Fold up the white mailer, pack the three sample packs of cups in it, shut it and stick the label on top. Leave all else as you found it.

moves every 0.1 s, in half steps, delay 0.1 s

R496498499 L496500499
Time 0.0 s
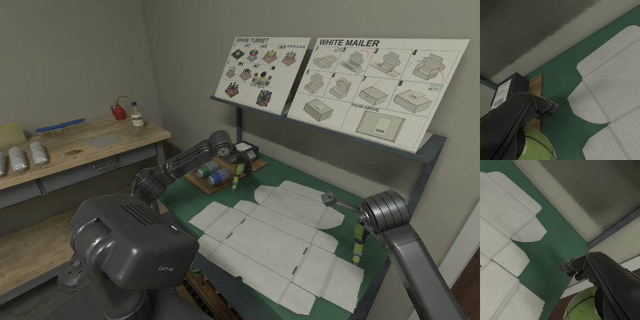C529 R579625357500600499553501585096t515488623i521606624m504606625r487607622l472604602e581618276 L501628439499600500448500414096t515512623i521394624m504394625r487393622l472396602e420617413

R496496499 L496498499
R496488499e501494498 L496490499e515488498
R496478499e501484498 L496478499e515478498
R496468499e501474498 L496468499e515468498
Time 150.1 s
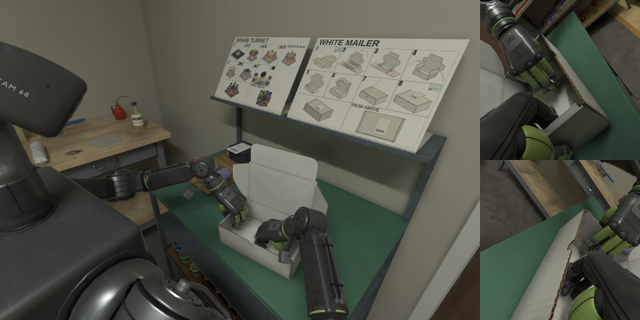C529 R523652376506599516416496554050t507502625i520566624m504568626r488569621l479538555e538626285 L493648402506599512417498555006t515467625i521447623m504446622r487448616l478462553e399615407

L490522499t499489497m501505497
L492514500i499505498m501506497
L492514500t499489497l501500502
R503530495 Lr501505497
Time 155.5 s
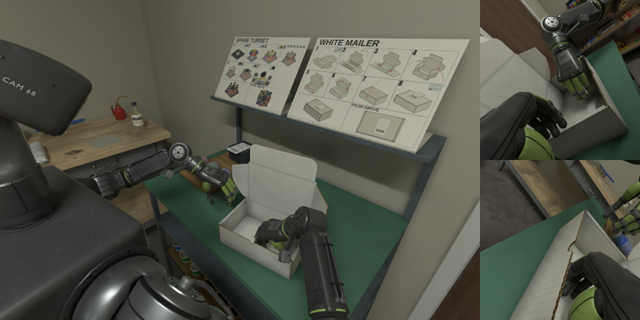C529 R523652376506599516416496554051t508501625i520566624m504568626r488569621l479538555e538625285 L484630411533594491413534536056t515504624i522430625m505435624r489432620l478459552e378618405

L477506548488480474500t500497501m499499501r499499501l501501501
L478514552491480473500m499499501
R503530495 L479520555493480473500
L481524557493480473500t500499500l500501501
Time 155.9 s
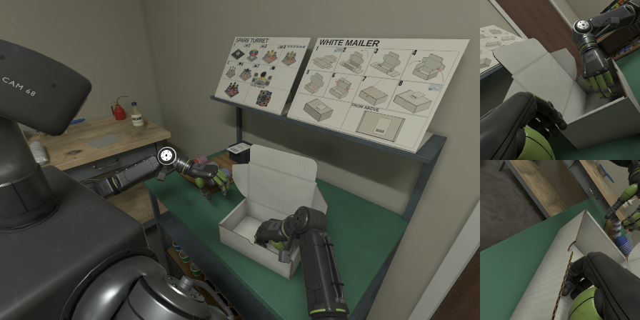C529 R523652376506599516416496554051t508501625i520566624m504568626r488569621l479538555e538626285 L479631422553584490418554519053t515501624i521432625m504433625r488431622l478460553e369624398

L485522556493480473500
L500520556493484480500
L518518557495488486500l501501500
L540514560
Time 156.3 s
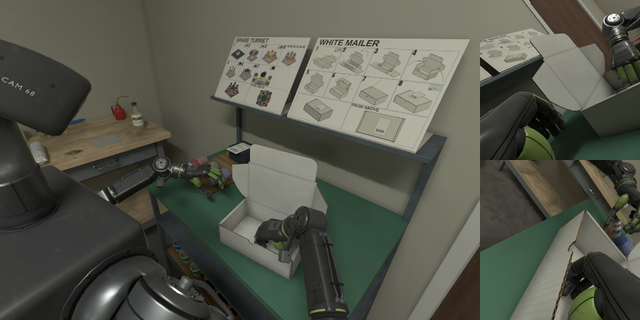C529 R523652376506599516416496554051t508501625i520566624m504568626r488569621l479538555e538625285 L478635435568573494427568506052t515500624i521432625m504433625r488431622l478461554e373630394

L552510553l501501501
L554506523l500501501
L548504490e551490511
L546500475e540494506
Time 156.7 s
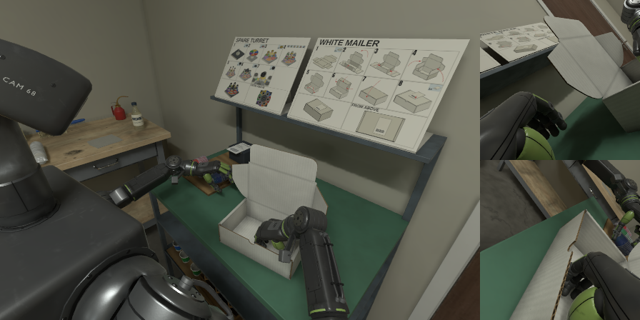C529 R523652376506599516416496554051t508501625i520566624m504568626r488569621l479538555e538625285 L489637443569572494428569505052t515500624i521432625m504433625r488431622l479462554e385628397

L540500473
L514500462
L485498455
L471498453
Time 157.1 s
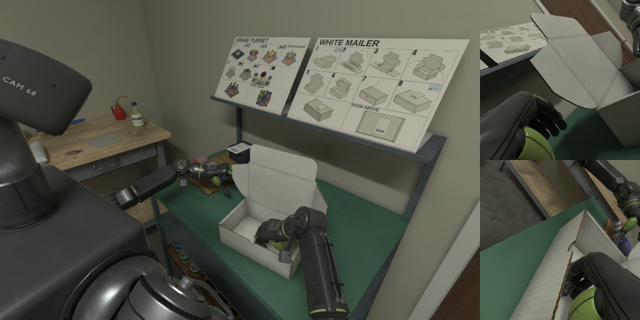C529 R523652376506599516416496554051t508501625i520566624m504568626r488569621l479538555e538625285 L494636436569572495428569505052t515500624i521432625m504433625r488431622l479462554e383630395

L472494457499502502500
L478494457501504504500
L488494453501506504500i500501501
L501492451501508504500
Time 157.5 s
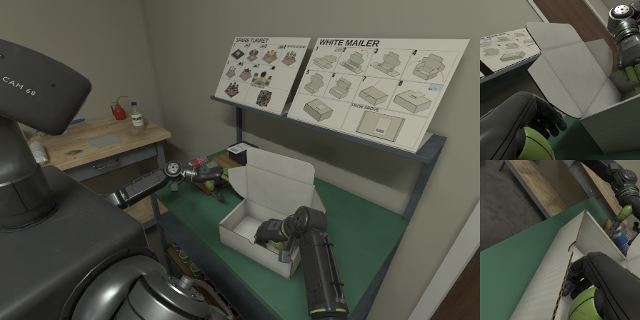C529 R523652376506599516416496554051t508501625i520565624m504568626r488569621l479538555e538625285 L489635427567574494426567506052t515500624i521433625m504433625r488431622l479462554e376631393

L510490453501506504500i501500501
L520490458501506504500i501497500
L526492463501506504500i501498500
L529494470501506504500e533490515
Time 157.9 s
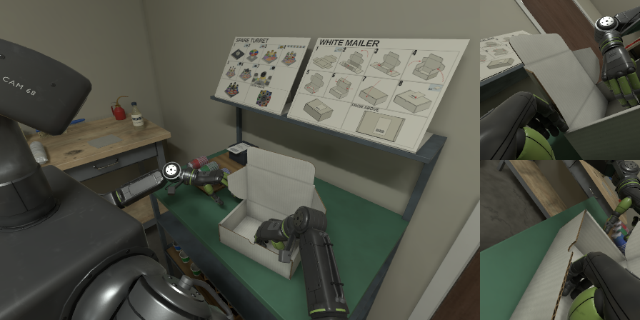C529 R523652376506599516416496554051t508501625i520565624m504568626r488569621l479538555e538625285 L491633418564576491425565510051t515500624i521435625m504433625r488431622l479462554e377630394

L519496482i501497500
L482504514499498498500
L446512540498494493500i500495501
L441506553499492496500i499495501
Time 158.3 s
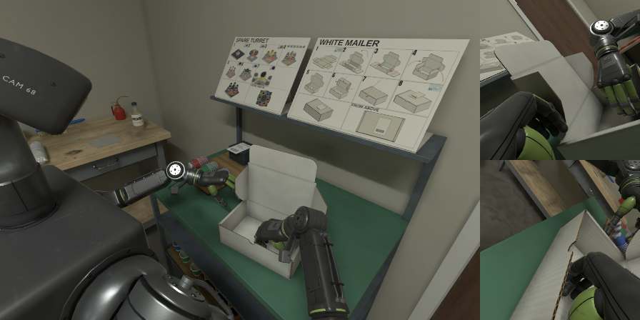C529 R523652376506599516416496554050t508501625i520566624m504568626r488569621l479538555e538625285 L491633417564576490425565510051t515500624i522434625m504433625r488431622l479462554e374630394

L456494542501494498500i499495501
L464478503503496505500i499498500
L465464462503496513500i500501500
L466456441504496518500
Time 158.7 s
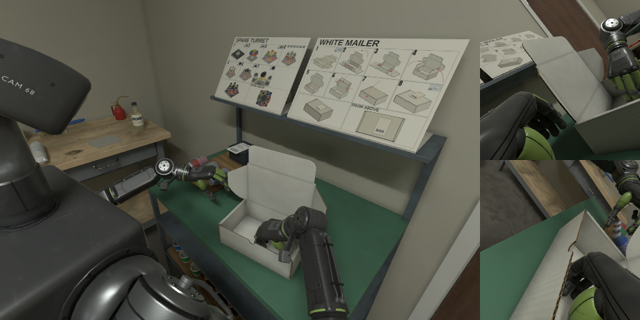C529 R523652376506599516416496554051t508501625i520566624m504568626r488569621l479538555e538625285 L481630422564577494424564508053t515500624i520430626m504433625r488431622l479462554e365626395

L466456439504498518500
L464456441504498518500
L467460444504498518500
L481476464501498511500
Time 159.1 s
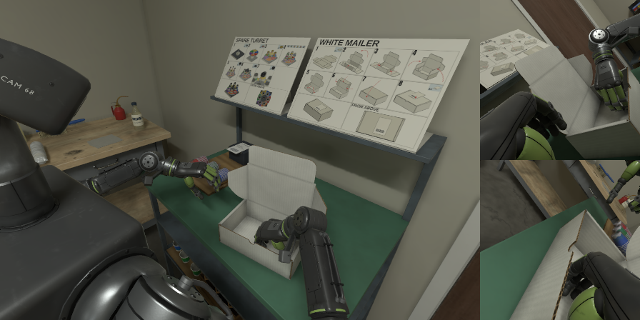C529 R523652376506599516416496554051t508501625i520566624m504568626r488569621l479538555e538625285 L473620410553584498416553508053t515500624i521431626m504433625r488431622l479462554e356617398

hold
hold
hold
hold
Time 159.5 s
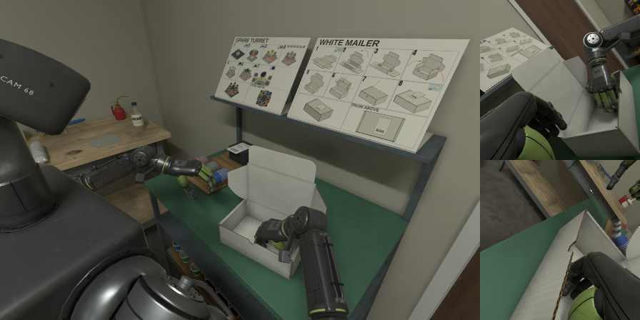C529 R523652376506599516416496554051t508501625i520566624m504568626r488569621l479538555e538625285 L471618407551586498414551507053t515500624i521431626m504433625r488431622l479462554e356616399

Lt500501500i500495501m500497500
Lt500505500i500483502m500488502r500494501l501502505
Lt500509499i500474501m500476502r500483502l501502527
Lt500510498i500470497m500472501r500476503l497479550
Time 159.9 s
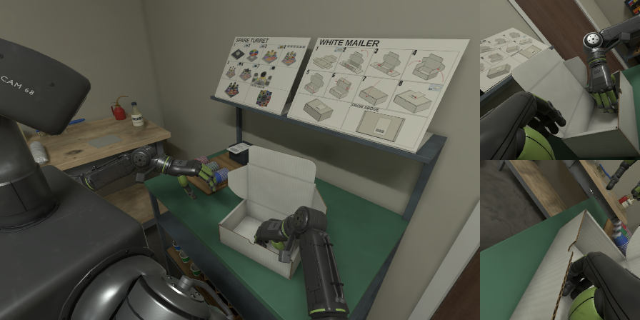C529 R523652376506599516416496554051t508501625i520566624m504568626r488569621l479538555e538625285 L471618407551586498414551507072t515505624i521415628m504420627r488424623l480466563e356616399

Lt500508499m500473498r500472499l491440544
Lr500482498l491437521
Lr500488497l494456497
Li500499500l500483493
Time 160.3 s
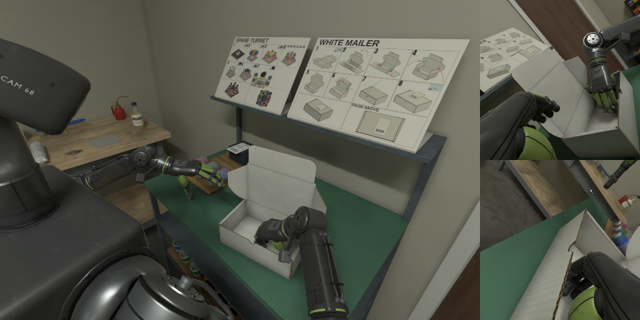C529 R523652376506599516416496554051t508501625i520566624m504568626r488569621l479538555e538625285 L471618407551586498414551507096t515512623i521395624m504394625r487396622l471403606e356616399

Ll501493496
hold
hold
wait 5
L523472492495488505500t500488501i500510501m500507500r500507500l500507503
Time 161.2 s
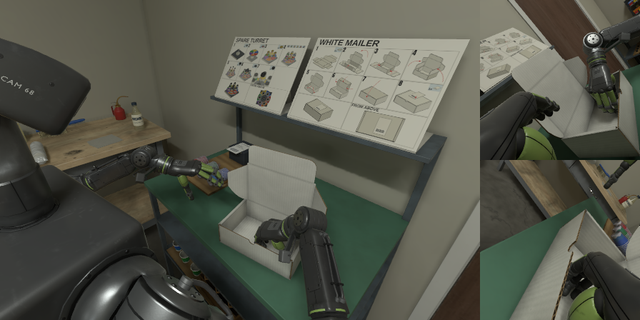C529 R523652376506599516416496554051t508501625i520566624m504568626r488569621l479538555e538625285 L471618407551586498414551507096t515512623i521394624m504394625r487394622l473398604e356616399

L545442485487474509500t500483501i500516501m500512500r500512500l500511505
L557430482484468512500t500485501i500514501m500512500r500512500l500512504
L556432484482468512500t500487500i500512500m500512500r500512500l499513502
L556430484483468510500t500487500i500512500m500512500r500512500l499511500
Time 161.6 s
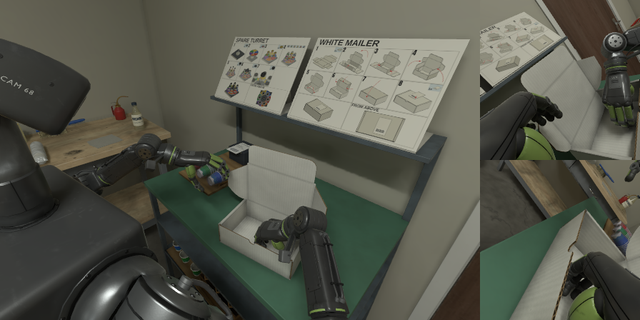C529 R523652376506599516416496554051t508501625i520566624m504568626r488569621l479538555e538625285 L481604404544590499412544483070t515494624i521412626m504408625r488408622l473415610e375614407

L554432485483468510500t500487500i500511500m500512500r500512500
L553436487481470508500t500489500i500512500m500512500r500512500l500501499
L552442493480472505500t500497500i500505500m500512500r500511500l500504500
L548450500478474498500t500498500i500505500m500505500r500505500
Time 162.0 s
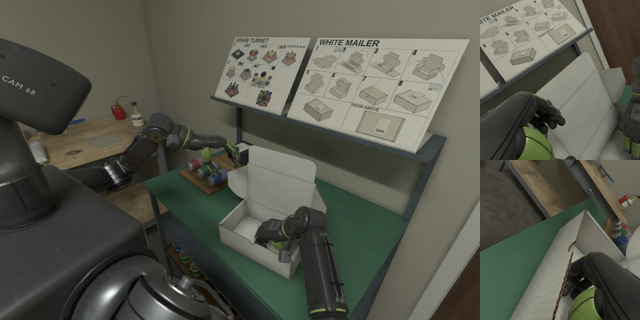C529 R523652376506599516416496554051t508501625i520566624m504568626r488569621l479538555e538625285 L493590402540592496416534458041t515481624i521426626m504423625r488423622l472422609e399605412

L545456508477474492500t500498500m500505500r500504500
L544460512476474489500t500499500m500501500
L547458510476474489500t501494499i500504499m500503499
L547460510476474489500t500498500i500501500m500501500
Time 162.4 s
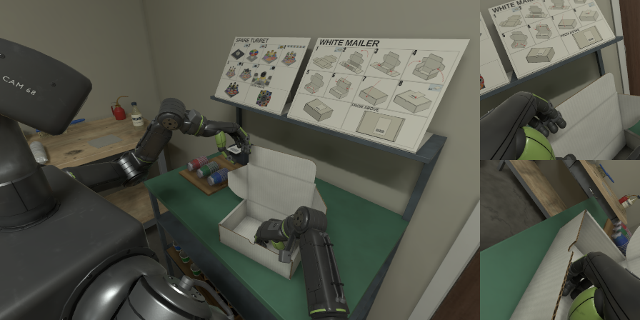C529 R523652376506599516416496554051t508501625i520566624m504568626r488569621l479538555e538625285 L503580403547588488428530437036t515479624i521429625m504427625r488427622l472425609e412600411

L547460510476474489500i500499500e545470493
L545460510476474489500e531456502
L546466514477476492500e523444506
L551490528480486499500e525462498
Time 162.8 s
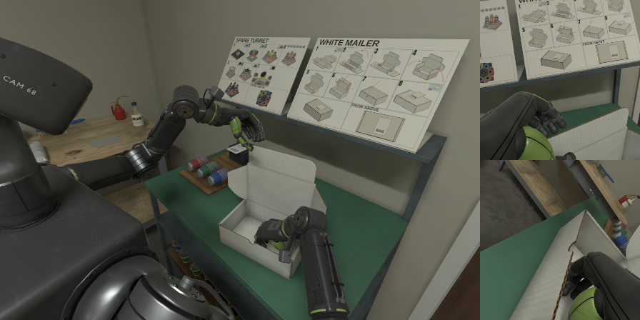C529 R523652376506599516416496554050t508502625i520566624m504568626r488569621l479538555e538625285 L514571406556581483444521420035t515478624i521428625m504428625r488427622l472425609e420590410

L552516539484496504500e527484491
L537534526493500504500
L517540505
L508542494
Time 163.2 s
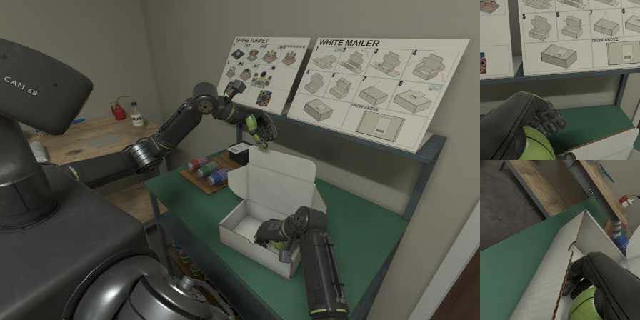C529 R523652376506599516416496554050t508502625i520566624m504568626r488569621l479538555e538625285 L522576411554581478445514418035t515478624i521428625m504428625r488427622l472425609e423590409

L506542493
L508542492
L508540494
L503526495
